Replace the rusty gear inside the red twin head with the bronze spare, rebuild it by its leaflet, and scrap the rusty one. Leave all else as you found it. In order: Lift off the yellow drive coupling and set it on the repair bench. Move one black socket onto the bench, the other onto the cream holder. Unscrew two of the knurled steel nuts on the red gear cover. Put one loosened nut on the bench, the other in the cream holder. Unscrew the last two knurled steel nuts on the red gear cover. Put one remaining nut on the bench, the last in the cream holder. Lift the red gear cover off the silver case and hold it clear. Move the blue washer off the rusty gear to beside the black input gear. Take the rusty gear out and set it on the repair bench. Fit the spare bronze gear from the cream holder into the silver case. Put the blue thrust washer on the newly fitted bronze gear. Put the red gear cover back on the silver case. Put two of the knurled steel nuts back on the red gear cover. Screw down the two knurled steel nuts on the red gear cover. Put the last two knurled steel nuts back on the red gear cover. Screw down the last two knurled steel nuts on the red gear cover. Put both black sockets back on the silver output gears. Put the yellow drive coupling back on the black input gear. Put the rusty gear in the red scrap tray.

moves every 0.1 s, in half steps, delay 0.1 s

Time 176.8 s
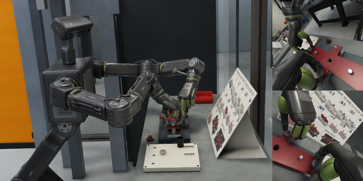C516 R535656640500600501598501479019t515529624i524564625m506562624r490543556l478541551e482616575 L552653669501600499553500585019t516470624i525435626m506437625r490457556l478458551e512618735

R499498502500424500500 L498498503500426500500
R499496502500406500500t500499500e453500455 L496498502498406499500t500501500
R497496501501404498500e463486466 L494498501497402501500i499501499
R499494502502410497500m500501500r500499502l501498502 L494496501497410501500
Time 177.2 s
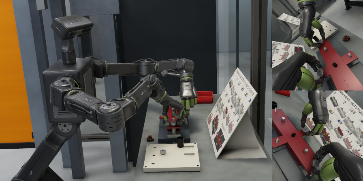C516 R535656640498600499593502536024t515527624i524567625m506566624r490543556l478541551e474617567 L552654670501600500497500600024t515473624i525433626m506434625r490457556l478458551e510620751

R499496502502412497500r500498506l500498505 L494498501498414499500i500499500m500499500r500501502l500501501e491500532
R502496501501412498500t500499500m500502501r500499504l500499504 L496496499497414498500e495522508
R502496501501414498500r500499507l500499503 L497496501496414499500t500501500m500499500l500500503e497544486
R501498503501408498500t500499501l500501503 L499498502497408501500m500499500r500502506l500501503e503538466
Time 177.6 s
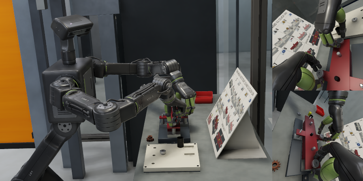C516 R535656640499600499551501586026t515527624i524567625m506567625r490541560l478540555e472616565 L552654670501600500436501577025t515473624i524432626m506433625r490458557l478459552e508621759

R501498503501402498500m500499500r500499505l501499504 L499496502500402500500t500501501i499502500m500501500l501502507
R498498503500408500500t500504500i500496500m500495500l501500503 L497496501500408500500t500497501i499506500m500505500r500501507l501502506
R496498502500422500500t500506500 L497496501500422500500
R498498503500448500500i500496500m500495500l500500501 L497498501501448498500t500499500i500506500m500505500
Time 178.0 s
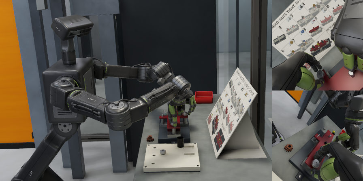C516 R535656640499600501484499599023t515528624i524566625m506565625r490540566l479539559e481619574 L552653670501600499402501519022t514473625i523436626m506436625r490460565l478461559e509626750

R499498502498478499500t500504500i500501500m499500500 L497498501503476499500t501496499i500502499m500500499
R497498501498512499500t500504498i499498499m500498499 L497498501502510501500t502488497i499504498m500502498r500500499l500500499
R497498501500542500500t501511496i499494498m500495497r500500497l500501498 L497500501502542501500t502481494i499507497m500505497r500500497l501500497
R497498501500570500500t502518494i498489497m500491496l501500497 L499500502502572501500t502487497i499504499m500503500
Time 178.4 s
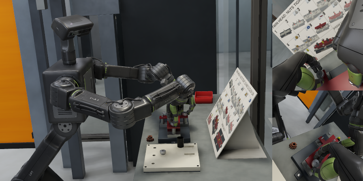C516 R535656640500600500477500597019t515531624i524565625m506564625r490540566l479539560e484619578 L552654670501600499401501512018t514472624i523438625m506438624r490460565l478461559e510625745

R497496501500594500500t503518494m500490496r500500497l501500497e447486442 L499498502502594501500t501487496i499506498m500503499r500500497l501499497
R497496501500600500500r500500497l501500498 L501498503500600500500t501485496i499507498m500504499r500500497l501499497
R497496501500594500500r500500497l500500498 L499500502500594500500t501483495i499509497m499506497e494476539
R497496501500588500500r500500497l500500498 L499500502500588500500t501482495i499510497r500500497l500500498e501462520
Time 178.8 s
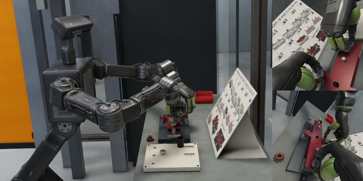C516 R535656640499600500543501590016t515532624i524564625m507563625r491540562l479539556e474617567 L552654670501600500430501571017t515471624i524438625m506439624r490460561l479460555e508626755

R497496501501586498500m499492497r500500497l500500498e488494490 L501500503499588502500t502481494m500507497l500500498
R497496501501586498500 L501500503499588502500m500506498r500499497l500500498
R497496501500590500500r500501497l500501498 L501500503500590500500i498511496l500499498
R499498502499594502500 L499500502502594501500
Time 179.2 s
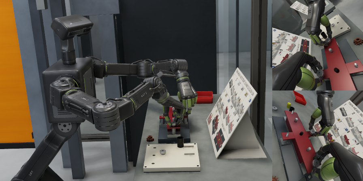C516 R535656640500600500589500545016t515532624i524564625m506563625r491540559l479539554e471615564 L552653670501600500488500599016t515469624i524437625m506440624r490459558l479460553e509622755

R499498502500592500500 L499500502502592501500
R499496502500580500500t501517494r499501499l500501499 L499500502500580500500r500499499l500499499
R499496502500558500500t500510497i499495498m500496498 L498498503500558500500t500491497i499507498m500503498
R499496502500528500500t500501500i500499500m500499500r500500501l500500501 L499498504500528500500t500499500i500501500m500501500r500500501l500501500
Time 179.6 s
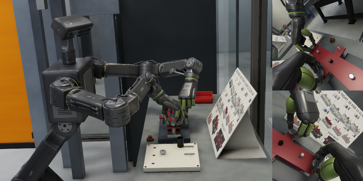C516 R535656640500600501599500484016t515532624i524564625m506562625r490541557l479541552e479615572 L552654669501600499549500587016t515469624i524437625m506439624r490458557l478458551e511620739

R499496502499496502500t500499500i500502500m500502500r501499501l500499501 L499498504501496498500t500502500i500498500m500498500r500501501l500501501
R500496500499464502500t500498500i500504500m500504500 L498500503501462498500t500504500i500497500m500497500e499506545
R499498502500436500500 L498500503500434500500
R498498503500412500500i500501500 L498498503500412500500t500502500
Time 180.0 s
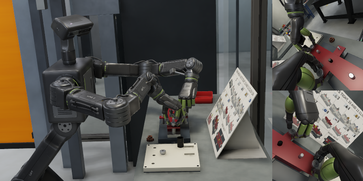C516 R535656640499600500600501495023t515528624i524566625m506565625r491540558l478540553e480615572 L552654670501600500539500592022t515472624i525434626m506436624r490459558l478459552e511619739

R499498502501402498500e457490460 L496498502498404499500i500499500m500499500
R500498500501406498500t500499500m500501500r500500502l501500501 L494498501496406499500
R499496502501412498500i500501500l500500502 L494496501496412499500
R499496502503412499500t500498500r499499502 L496496499498414499500i499500500m500499501r500500502l500500502e493502522
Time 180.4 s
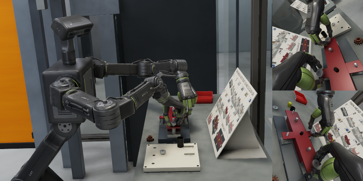C516 R535656640499600499580502560024t515528624i524567625m506567625r491540559l479540553e472614565 L552654670501600500470500595025t515473624i525432626m506435624r490459558l478459552e509621756

R500498500503414499500r499500502l500500502 L497498501498414499500t500501500m500498501r500499504l501501503e497534491
R499500502501412498500m500501500r499500502 L498496499497410501500r500501506e499548473
R501498503501404498500r500501504l500500502 L498496499497404501500r500501504l501502503
R498498503501402498500t500504500i500496500m500496500r500500505l501499504 L497498501498404499500t500496501i500506500m501504501r500501505l500501505
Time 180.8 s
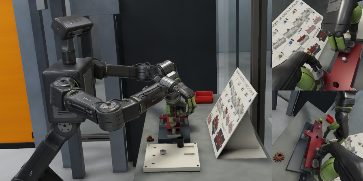C516 R535656640499600500525501597026t515526624i524568625m506567625r490540561l478540556e474616567 L552654670501600499418501557026t515474624i524432626m506433625r490460563l479460555e508626756

R498498503501416498500 L499496502501416498500l500500504
R498498503500438500500i500496500 L496498502500436500500t500499500i500506500m500505500
R497498501498466499500t500503500i500501500l500500501 L497498501500464500500t501496499i500501499m500501499
R497498501498496499500t500503499i500498499 L497500501502496501500t502490497i499503498m500503498r500500498l500500499
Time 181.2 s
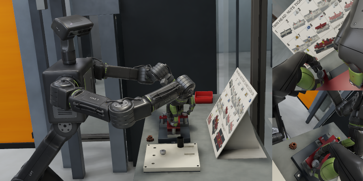C516 R535656640499600501470499595020t515529624i524565625m506564625r490540566l479539559e484619578 L552654670502600498400502504020t514473625i524438626m506438626r490460566l478461559e510627745

R497498501500530500500t501511497i499495498m500496498r500500498l500500498e484494477 L497498501502530501500t503483495i499506497m500505497r500500497l501500497
R497498501500560500500t502517495i499491498m500492497r500500497 L499498502502560501500t503480494i498508498m499507497r500500497
R497496501499584502500t502517495r500500497l501500497 L499498502502584501500t502480494i498509497m499507497r500500497l501499497
R497496501500596500500r500500497l501501497 L499498502502596501500r500500497
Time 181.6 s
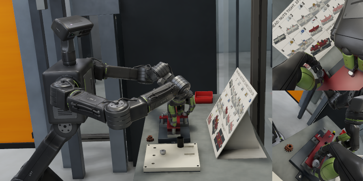C516 R535656640500600500499500600017t515532624i524564625m506563625r490540564l479539558e481618574 L552654670501600500406501533017t515470624i524438625m506440624r490460563l479461557e509627749

R497498501500594500500m499491497r500500497 L499500502500594500500i499511497r500500497l500500498e491494535
R497498501500590500500i498492497r500500497l500500498 L499500502500590500500r500500497l500500498
R499498502500586500500r500500497l500500498 L499500502500588500500r500500497l500500498e502490501
R497498501501586498500e495508497 L499500502500588500500
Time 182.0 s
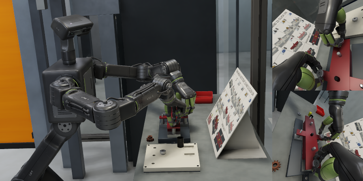C516 R535656640499600500564501577016t515532624i524564625m506563625r490540560l479540555e472614565 L552654670501600500450500586016t514470624i524438625m506440624r490460560l479460554e507627756

R497498501500588500500t502516494m500493497r500501497l500501498e511520509 L499500502500588500500i498511496r500499498l500499498
R499498502500592500500 L499500502502592501500
R499498502500594500500 L501500503502594501500
R499496502500586500500r499501499l500501499 L499500502502586501500t501483495m500506498r499499499l500499499e513470418
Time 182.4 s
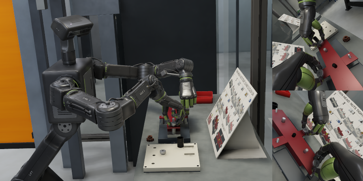C516 R535656640500600500599500511016t516532624i524564625m506562625r490541557l479541552e476616569 L552654669502600499524500597015t515469624i524437625m506440624r491459557l479459552e510624745

R499496502500570500500 L498500503502570501500
R500496500500542500500t500514496i499493499m500494498r500501499l500501499 L498498503502542501500
R500496500500516500500t500511497i499494499m500495498r500501499 Lt500484495i497513496r500499499
Rt500514496r500502499
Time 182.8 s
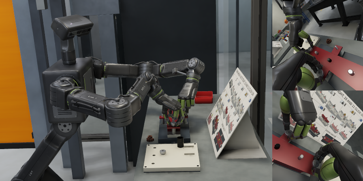C516 R535656640500600501597500477017t516531624i524564625m506562624r490542557l478542551e481616574 L552654669501600499555500584015t514469624i524437625m506439624r490459557l478458551e511620735

Rt501516495i499493498m500494498
Rt501514496i499494498m500495498 Lt501487496i498510497m500505498r500499500
R500498500499500502500t500505498i500498499m500498499r500499500 L499500504500502500500t500495499i500504499m500502499
R500498500499498502500t500499500i500501500m500501500 L499500504500500500500t500501500i500499500m500499500r500501500
R499498502500476500500t500497500i500503500m500503500 L499500504501476498500t500503500i500497500m500497500r500501500
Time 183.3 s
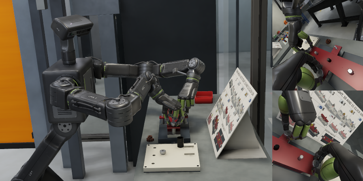C516 R535656640500600500597500476018t515530624i524564625m506562625r490542556l478542551e482616575 L552654669501600499556501583017t514469624i524436625m506439625r490458556l478458551e511619734

R497498501500448500500t500497500i500503500m500503500 L498500503501448498500t500504500i500496500m500496500
R497498501500422500500 L498500503500422500500e490522582
R499498502500404500500e453496455 L496498502498406499500
R499496502501402498500i500501500m500502500r500499504l500498504 L494496501496404499500
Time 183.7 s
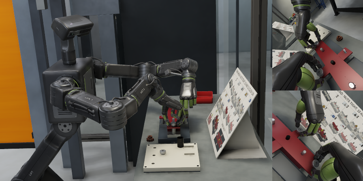C516 R535656640499600500598501520024t515527624i524567625m506565625r490542556l478542551e476616569 L552654670501600501514499599025t514473624i524432626m506435625r490459556l478458551e510623745

R499494502502410497500l500499503 L494496501496410499500i500501500m500499500r500500502l500501501
R500498500503412499500t500499500r500499507l501498505 L494500501497414501500t501501500r500500504l500502504e491516525
R500498500503412499500m500501501l500500503 L497496498497414501500m501498501r500501503l500501503e493540496
R501498503503414499500r500500504l500500503 L498496499498412499500r500501506l501501505e497540479
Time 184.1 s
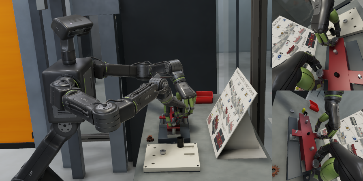C516 R535656640499600499562501578026t515526624i524567625m506567625r490540562l478540556e471616565 L552654670501600500448501586025t514474624i524432626m506434625r490459559l478460553e507625757

R501498503501408498500r500500502l500500502 L497496501500408500500
R498498503499402497500t500501501i500499501m500497500r500500502l501499503 L497496501498402499500t501498500i500503500m500503500r500500505l501501505
R498498503500410500500t500503501i500496501m500494500e552502556 L499496502498408499500t501496500i500506500m500506500
R498498503500424500500t500504500 L497496501500424500500
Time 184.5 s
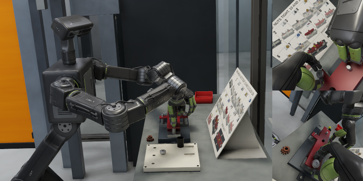C516 R535656640500600500497500600025t515526624i524567626m506566626r490540565l479539559e478619572 L552654670501600499405502532024t515473624i524434626m506434626r490460565l479461559e508630751

R498496503501450498500t500505500i499493500m500495500 L496496502502452501500t500501500i499505500m500505500
R497498501498480499500t500505500m500500499 L497498501502480501500t501494499i499502499m500502499l500500499
R497498501498514499500t500505499i499496499m500497499 L497498501502514501500t502486496i499506497m500504497r500500497l500500498
R498498499498546499500t501512496i499493497m500493497r500500498l500500498 L496498502502546501500t503479494i499508497m499507496l501500497
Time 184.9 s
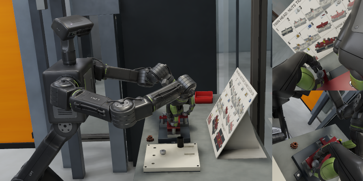C516 R535656641500600500469499595019t515529625i524563627m506563626r490540566l479539560e485619579 L552654670501600499400501504019t514473624i524438626m506439625r490460566l479461559e509630743

R498498499500574500500t501516494i499491496m500491496r500500497e458498451 L496498502503574499500r500500497
R498498499500596500500t502515495m500492497l501500497 L499498502500594500500t502482494i498511497m500508497r500500497l501500497
R498496499500600500500t502516495i498490497m500491497r500500497l501501497 L499498502500598500500
R498496499500594500500t502518494m500491496r500500497 L497500501500594500500t500483494r500500497l500500498e496484531
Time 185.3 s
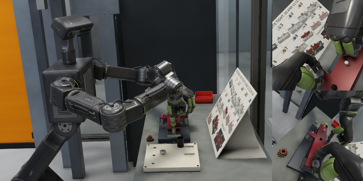C516 R535656640499600499536501593016t515531624i525563625m506562625r490540563l479539556e474618567 L552654670501600500425501566016t516469624i524437626m506439625r490460561l480461555e507630755

R497496501501588498500i498489497m500490496r500500497l500500498 L497500501500588500500t500483495i498512496r500500497l500500498e504462519
R497496501501588498500r500500497l500500498 L499500502502586501500e507466500
R497498501500586500500l500500498e506516506 L499500502502586501500r500499498l500499498
R497498501502592501500r500501497l500501498 L499500502501592503500
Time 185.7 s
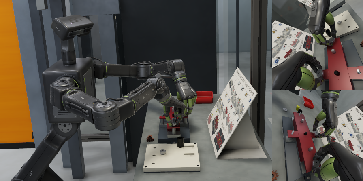C516 R535656640500600500586500552016t515531624i525562626m507562625r490540559l479540554e471617565 L552654670502600500481500598016t515469624i525438625m507439625r491460558l479461553e508624754

R497498501502598501500 L498500503501598503500
R497498501500592500500 L498500503500592500500r499499498l500499499
R496496502500578500500t503517494i497490496m499491496l500500499 L498500503500578500500t501484495m499507497r499499499
R498496503499552502500t501508498i499495499m499496499 L498498503502552501500t501492498i499505499m500504499
